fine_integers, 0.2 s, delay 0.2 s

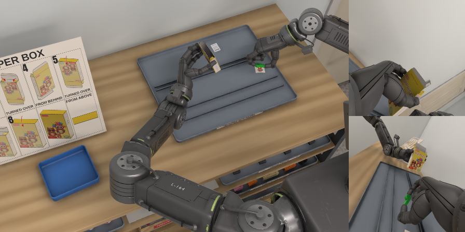R 556 -107 99, -15 22 -96, 44 89 14, 15, tips 14 20 90, 14 59 92, 5 37 58, -9 35 51, -18 34 47. L 601 59 184, 5 -93 36, -100 -7 -4, 55, tips 13 -6 104, 17 -74 106, 3 -74 105, -11 -74 102, -23 -71 92. Base. Camera -112 508 1182, 47 -24 -85, -40 -92 3
55594,-10746,9899,-6508,-28550,-2749,1497,1397,2034,9001,1396,5898,9162,547,3683,5758,-871,3455,5143,-1795,3382,4651,60052,5930,18388,9470,-9384,14504,5550,1299,-580,10447,1744,-7394,10561,318,-7384,10514,-1121,-7354,10202,-2333,-7077,9182,0,0,0

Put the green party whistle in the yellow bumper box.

58280,-5281,17969,-10326,-23718,-6160,1218,1385,2224,8933,1397,5710,9055,545,3679,5831,-888,3476,5137,-1758,3385,4650,60093,5950,18361,9473,-9374,14499,4034,1262,-2797,10154,1702,-6274,10536,264,-6682,10427,-1130,-7041,10200,-2332,-7071,9182,7,-7,-1
